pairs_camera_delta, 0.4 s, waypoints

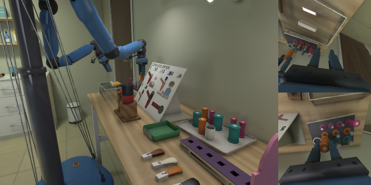R 22 -148 1352, 3 97 26, -46 -22 86, 31. L -246 -183 1416, 42 81 42, -58 -12 81, 30. Base. Camera 377, -3 -96 -26

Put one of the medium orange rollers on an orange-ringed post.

R: position x=+0 y=+20 z=+6 rotation rx=+0.0 ry=-0.2 rz=+0.7 grip=-4 | L: position x=-1 y=+0 z=-1 | base forward=+0 left=+0 turn_left=+0.0
